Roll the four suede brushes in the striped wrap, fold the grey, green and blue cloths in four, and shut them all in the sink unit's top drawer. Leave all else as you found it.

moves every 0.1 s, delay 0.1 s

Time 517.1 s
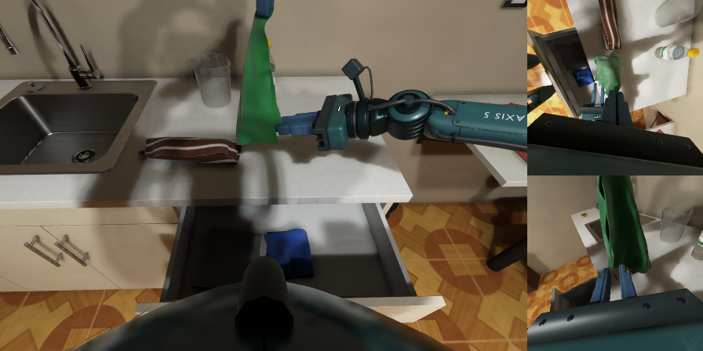C548 R510579355412534532534500594016e617542292 L502531365500598517542484589001e457491298 E500548

hold
hold
R500500500500500500497
hold
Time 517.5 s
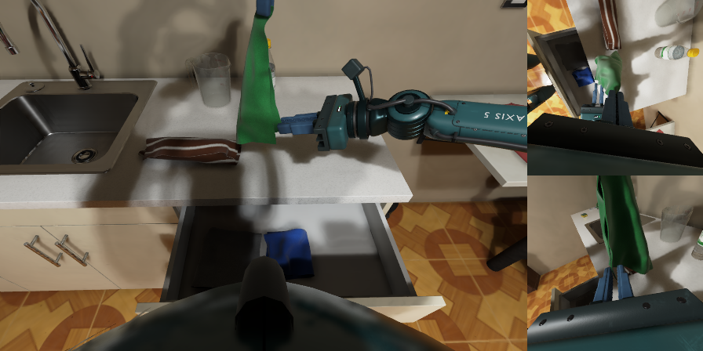C548 R510579355412534532534500594004e617542292 L502531365500598517542484589001e457491298 E500548

R500500500500500500497
hold
hold
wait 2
R503500500499500499504 L500501499500504501500
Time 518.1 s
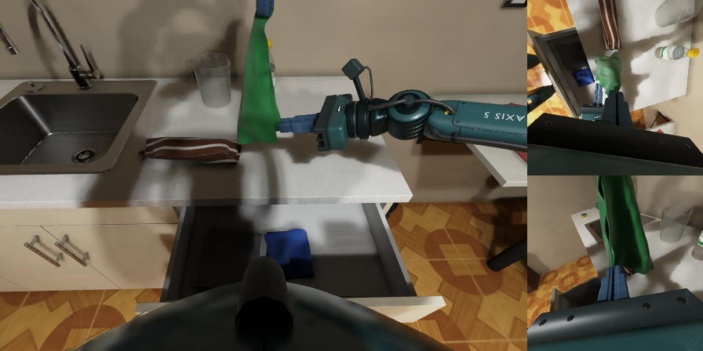C548 R510579355412534532534500594002e617542292 L502531365500598517542484589001e457491298 E500548

R506499499499500497500 L499501499500508501500
R508498499500499495500 L498501499501511501500
R509498499500498495500 L498502498501513501500
R511498499500498494500 L498502498501515502500
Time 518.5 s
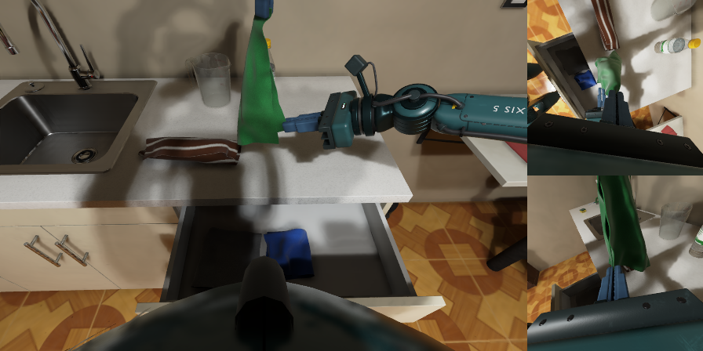C548 R513578354413540530532498595002e618538291 L502532364501598518556484581001e454490298 E500548

R512498499499499494500 L499502498501516502500
R512497499499499494500 L499502498501516502500
R511497499499498493500 L498503498501516502500
R511497499499498493500 L498503498501516502500
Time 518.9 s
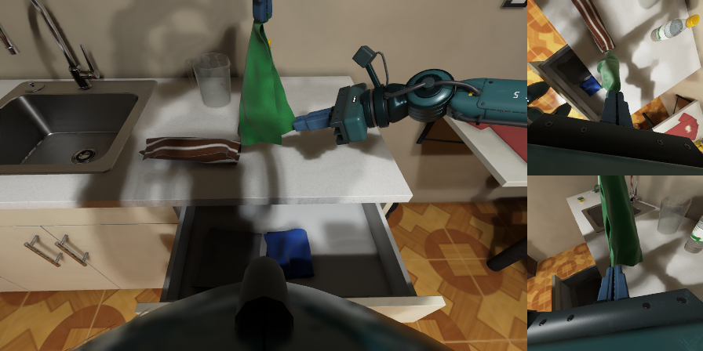C548 R519577354418550528530496595002e619532290 L501533363503598520577485562001e450490298 E500548

R511497499499499494500 L498503498501516502500
R511497499500499494500e500484496 L499504498501516502500
R512497499500498493500e500484496 L499504498501517502500
R511496499499498493500e500489497 L499504498501517502500
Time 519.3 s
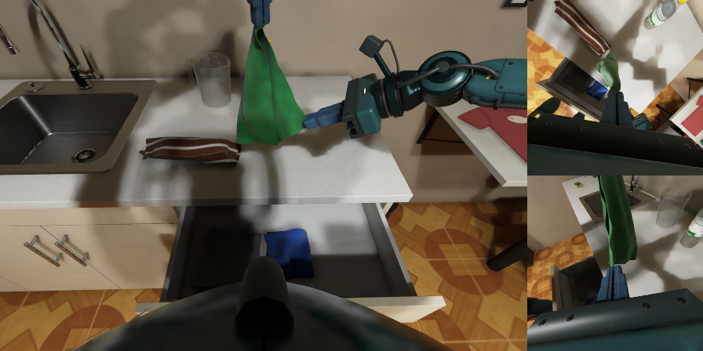C548 R524576353422557526527494596002e619525288 L501535362504598521589487543001e446490298 E500548

R512496499499498493500 L499504498501517502500
R512496499499498493500 L499505498501517502500
R511495500499498493500 L500504498501517502500
R511496500500498493500 L500504497501517502500
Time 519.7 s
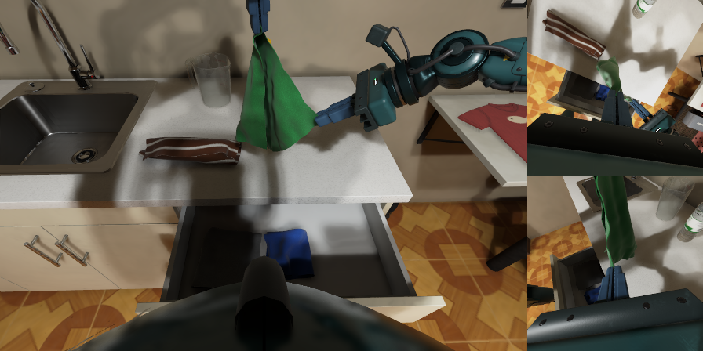C548 R529574353428565523524492597002e619522287 L500537362507598521598489518001e443491299 E500548

R511496499500498493500 L499505497501517502500
R511495499499499493500 L500505497501517502500
R511495499499499493500 L500505497501516502500
R510495499499498493500 L500506497501516502500
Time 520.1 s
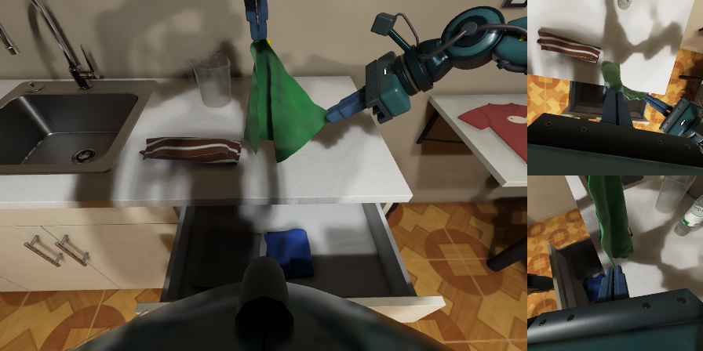C548 R534572353435573521521491597002e619518285 L500539360509597520599492492001e440492299 E500548

R510495500499498493500 L501505498501517502500
R510495500500498493500 L501505498501517502500
R510494499500498493500 L500506497501517502500
R510495499499498493500 L501506497501517502500
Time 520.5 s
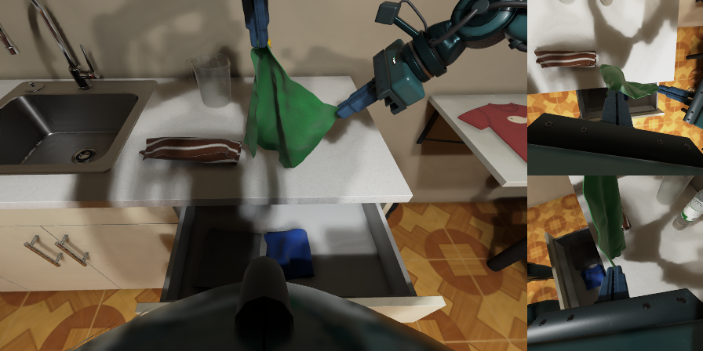C548 R540569353443580519517489598002e618514284 L501542359511597519593497463001e437494301 E500548

R510495499499499494500 L501505497501516502500
R510494500499499494500e496489498 L501506497501516501500
R510493500500498493500 L501506497501517502500
R508494499499498493500 L501506497501517502500
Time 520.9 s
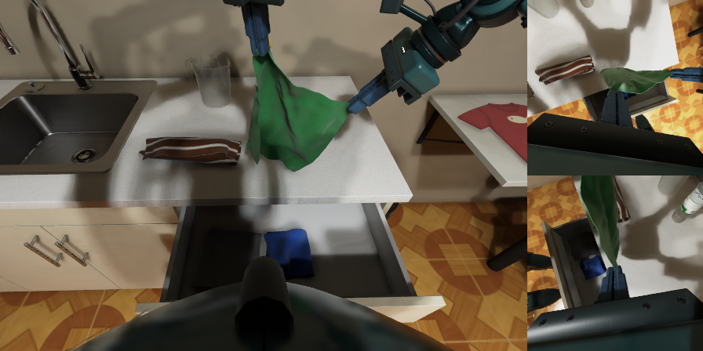C548 R544567353450585517514488598002e616510284 L501544358513597518583499444001e435497302 E500548

R509494499499498493500 L501506497501517502500
R510494500500498493500 L502507497501517502500
R509494500499498493500 L502507497501517502500
R509493500499498493500 L502506497501517502500e498502501
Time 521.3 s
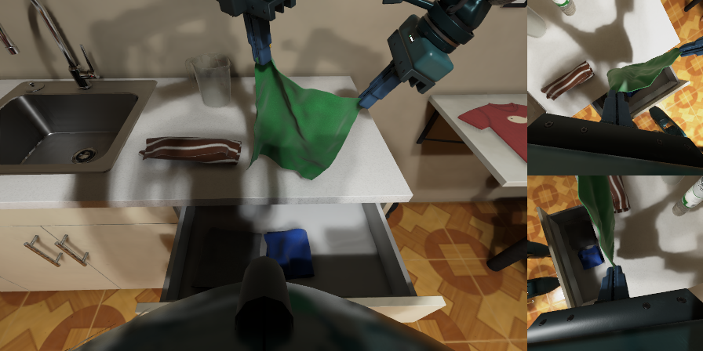C548 R548564352459590514510489599002e615507284 L502547356514598516565503424001e434499303 E500548

R509493500500499493500e498497501 L502507497501517502500
R508494499500499493500e499500501 L503507497501517502500
R507494500499498494500e497499502 L503507497501516502500
R507493500499498494500 L502506497501516502500
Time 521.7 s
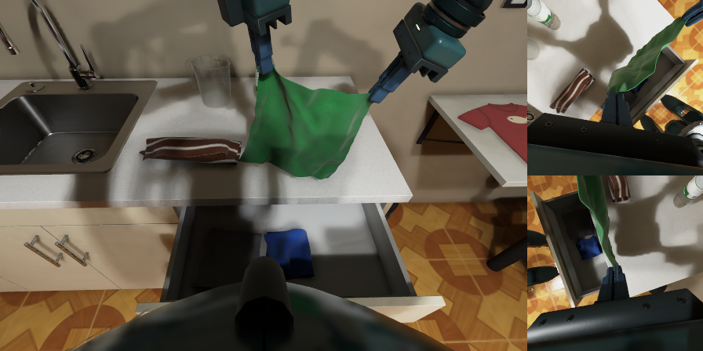C548 R551561352468594513506488599002e613506284 L503550355515598514543506410001e434501304 E500548

R507493500499498493500 L502506497501516501500
R507493500499498493500 L503507496501516502500
R507493500500499494500 L504508497501516502500
R507493500500499494500 L504507497501516502500
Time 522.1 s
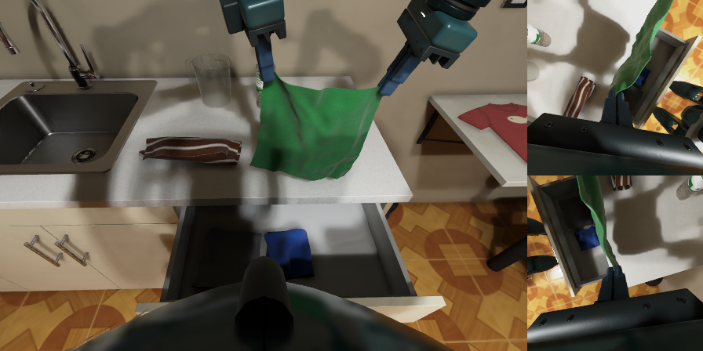C548 R555558352477597512503489599002e611503285 L504553354516598512519509402001e434503306 E500548

R506494500499498494500 L504506497501514502500
R505495500499498495500 L503505498501511501500
R504496500500499497500 L501504498500508501500
L500502499500504500500
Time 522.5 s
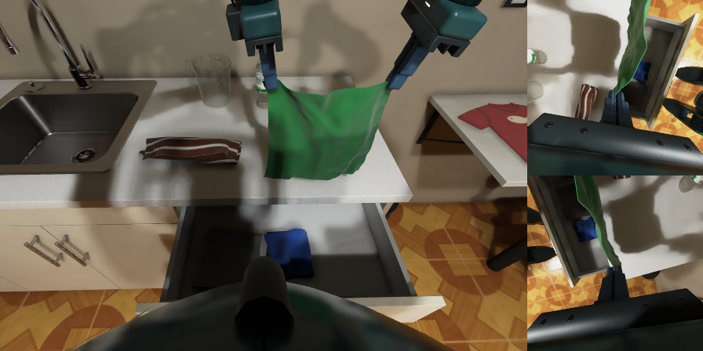C548 R557556352484598510500489599002e610501285 L505555353515598510501510401001e434505307 E500548

R500500500500500499500
hold
R500500500
hold
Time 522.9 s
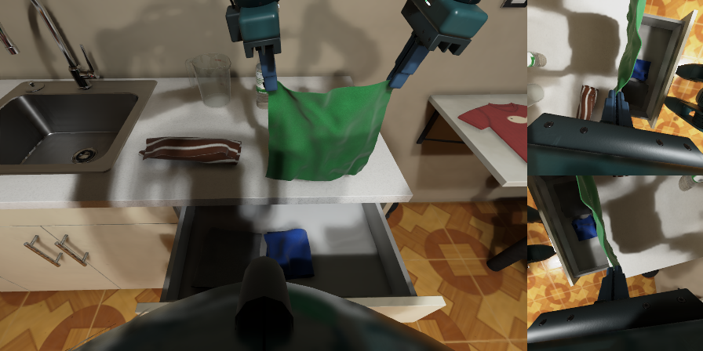C548 R557556352485598510500489599002e609501285 L505556353516598510501510401001e434506307 E500548

hold
hold
R501500500
hold
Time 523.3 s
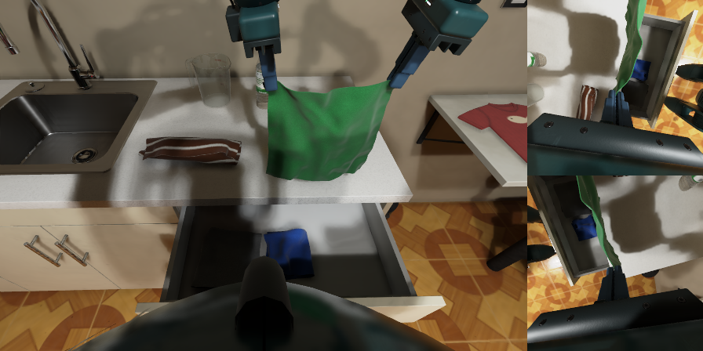C548 R557556352485598510500489599002e609501285 L505556353516598510501510401001e434506307 E500548

L500500500500501501500
hold
L500500500500500500500
hold
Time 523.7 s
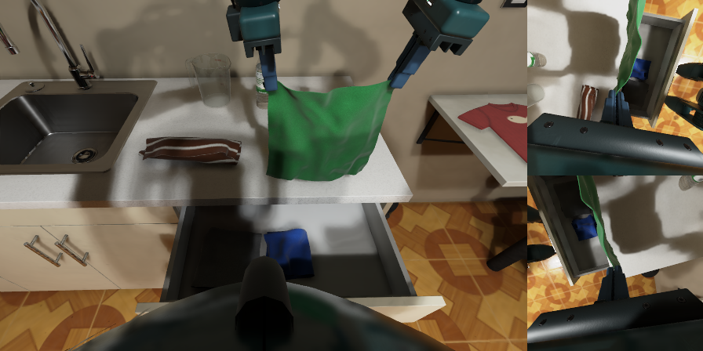C548 R557556352485598510500489599002e609501285 L505556353515598510500510401001e434505307 E500548

hold
hold
hold
hold
hold
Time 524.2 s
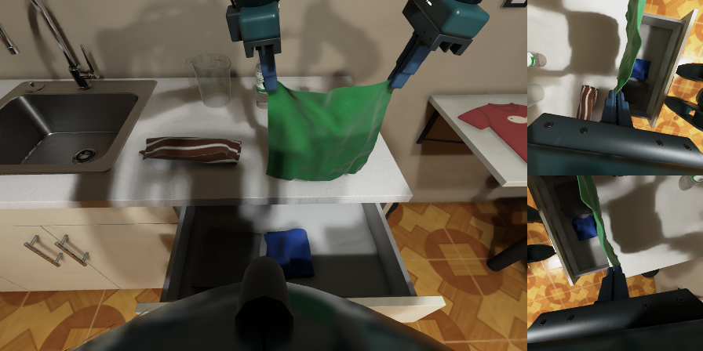C548 R557556352485598510500489599002e609501285 L505556353516598510500510401001e434505307 E500548

hold
R498505495 L498504495
R497510490499500500500 L496509490499500500500
R496513487498500500500 L494513487
R495515485 L493515485498500500500
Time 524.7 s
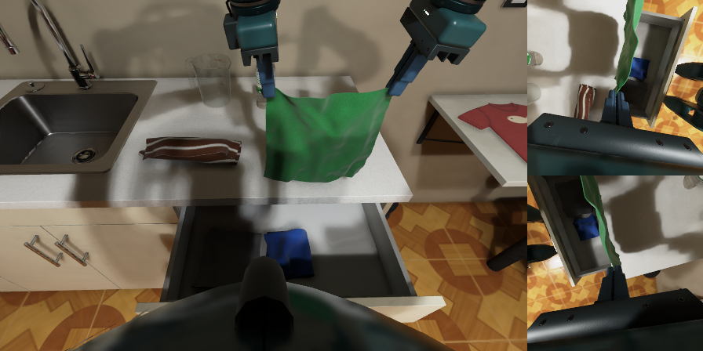C548 R556559349485598509500491600002e611502284 L504559349516598510500510400001e431506307 E500548

R495517485498500501500 L493517485
R496518487e508512500 L494518487498500500500
R497519492499500500500e506512503 L495519492
R498519498 L496519498
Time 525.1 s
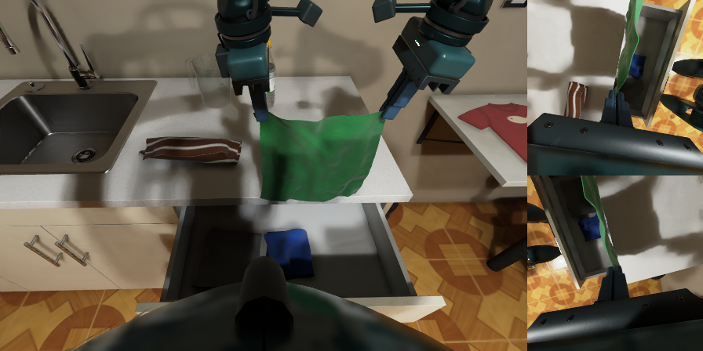C548 R554567343484599507500493600002e614506284 L501567344516599507500507400001e426509307 E500548

R498520505 L497521504
R499522510 L497522510e502509504
R498522515 L497522515
R498522518 L497522517
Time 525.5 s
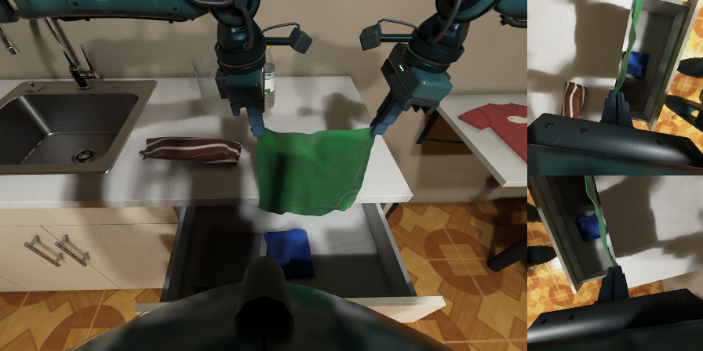C548 R554577347484599507500493600002e612509288 L500577348515599507500507400001e426513308 E500548

R498521519 L497520518
R498519518 L497519519
R499516519502500500500 L498517520501500500500
R500515521 L499516521502500500500
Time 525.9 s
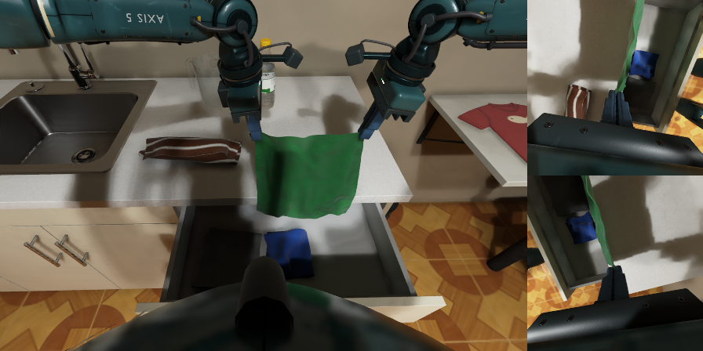C548 R553585355484598508500492600002e608514295 L498585356515599507500507400001e429519311 E500548

R500515523503500500500 L501515522503501500500
R500515524504500500500e489506511 L501514523504500500500
R501513524504500500500 L501513524504500500500
R501511524504500500500 L501512524505500500500
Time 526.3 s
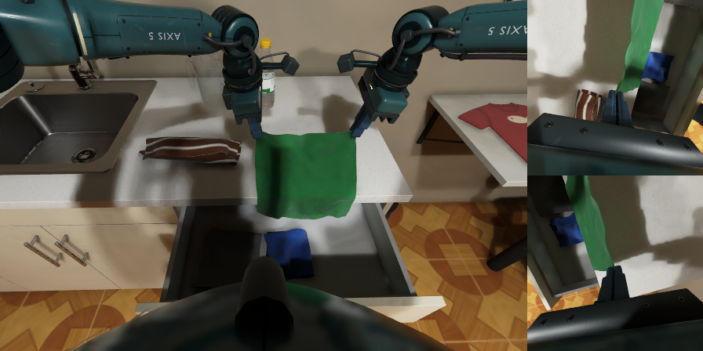C548 R553593367484598513500487599002e603517300 L499593368515598513500513401001e433524313 E500548

R501511524505500500500 L501511524505500499500
R501510523505500499500 L501510523505500500500
R501509524506500499500 L501509524505500500500
R500508524506500500500 L501508525506500500500
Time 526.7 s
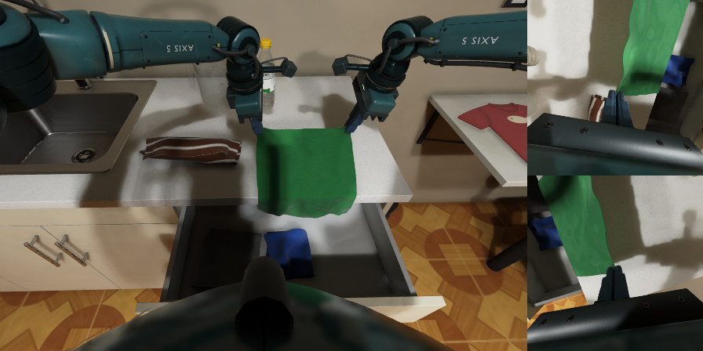C548 R553597376485597519500481598002e599522304 L499596377515597519500519402001e438529315 E500548

R500508526506500500500 L500508525506500500500
R500507526507500500500 L500507525507500500500
R501506524507500500500 L500507524507500500500
R501505521507500500500 L500506522507500500500
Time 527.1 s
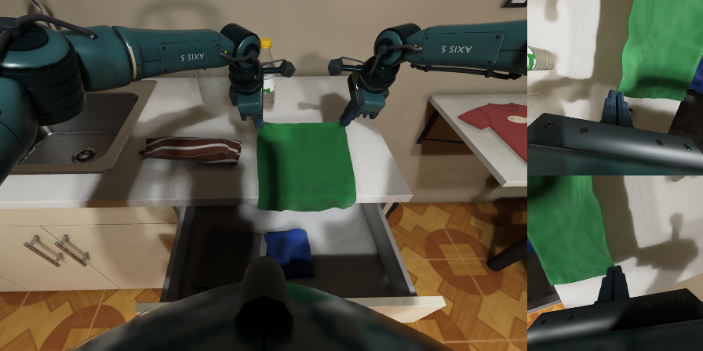C548 R553600388484595528500472596002e594527308 L499600388515595528500528404001e444534316 E500548

R500504517506500500500 L501504518505500500500
R500504514504500500500 L500503514504500500500
R500502508 L500502507
L500501502
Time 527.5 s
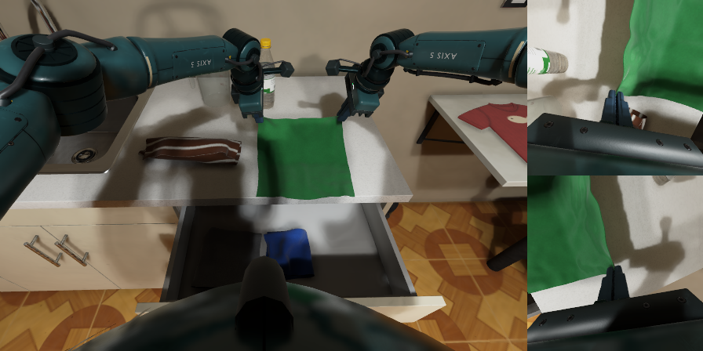C548 R553602394484593533500466594002e592529309 L499602394515593533500534406001e447537316 E500548

L500499500501500500500
hold
L500500500
hold
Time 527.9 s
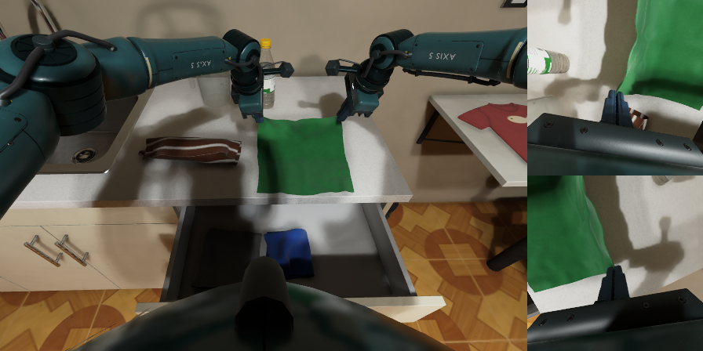C548 R553601394484593533500466594002e592529309 L499601394515593534500534406001e447536316 E500548

hold
R500500500501500500500
hold
hold
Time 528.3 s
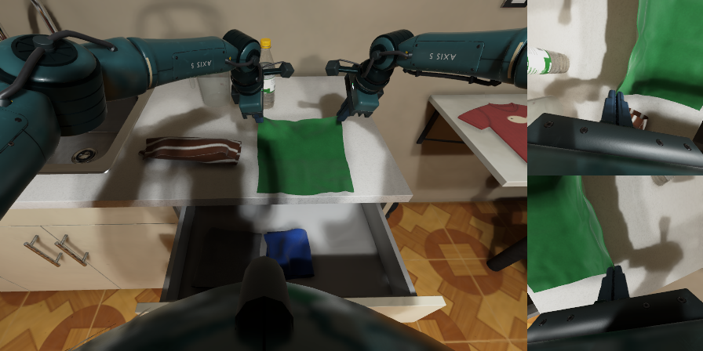C548 R553601394484593534500465594002e592529309 L499601394515593534500534406001e447537316 E500548

R501500503501500500500 L501500503501500500500
R502500506502500500500 L501500506503500499500
R502500506503500500500 L502500507504500499500
R501500505504500500500 L502500505504500500500
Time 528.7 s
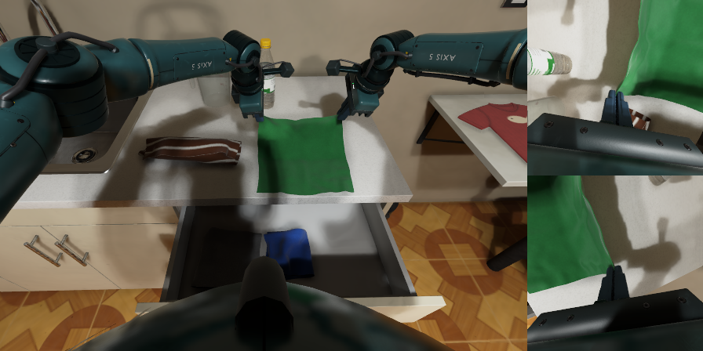C548 R553602395484592537500463593002e592530309 L499601396516591537501538407001e447537316 E500548

R502499497504500500500 L502499497503500500500
R502498487503500500500 L502497488503500500500
R502497480502500500500 L501497480e483482498
R502497476502500500500e520490487 L501497476502500500500
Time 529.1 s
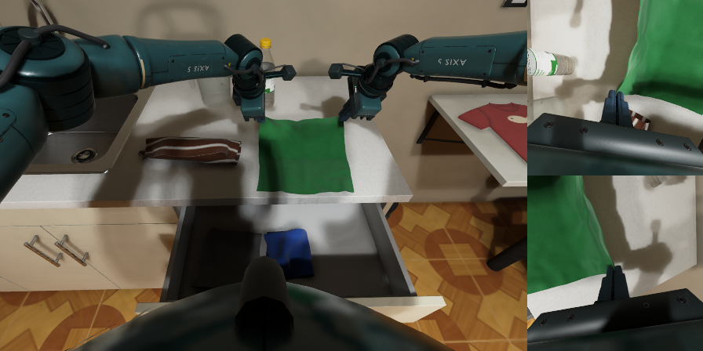C548 R554601391485590541500458591002e597526306 L500601391516590541500542409001e442532316 E500548

R502499477503500500500e521495486 L501500477503500500500
R502503479504500500500e519498487 L502502479504500500500
R502504481505500500500e519502487 L501504481505500500500
R502506481506500500500e519506487 L501506481506500500500
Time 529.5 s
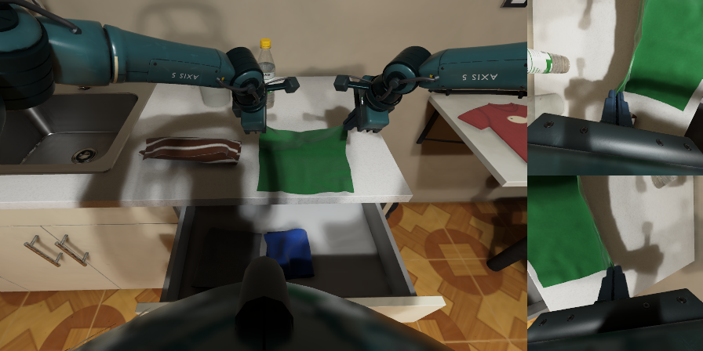C548 R555601381485587547500453588002e606525300 L501601382516587547501547412001e437526314 E500548

R501508481507500500500e519511487 L501507481507500500500
R501508482507500500500 L501508483507500500500
R501509483507500500500 L501509484507500500500
R501511484507500500500 L500511483507500500500
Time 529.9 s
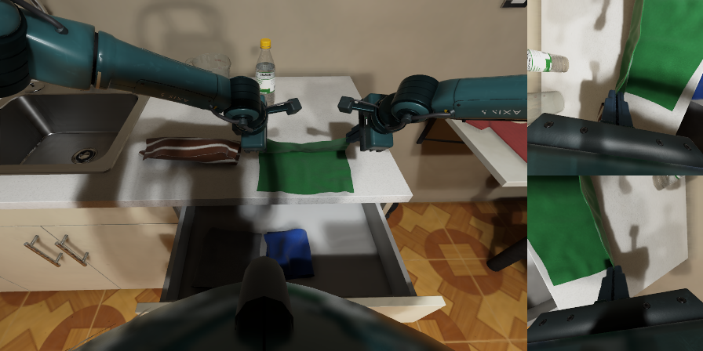C548 R556605373485581556500443582002e614529294 L501605374516581556500557418001e435523313 E500548

R501512484507500500500 L501512483507500500500
R501513484507500500500 L501513484507500500500
R500513485506500500500 L501512486507500500500
R500512487505500500500 L501511487505500500500
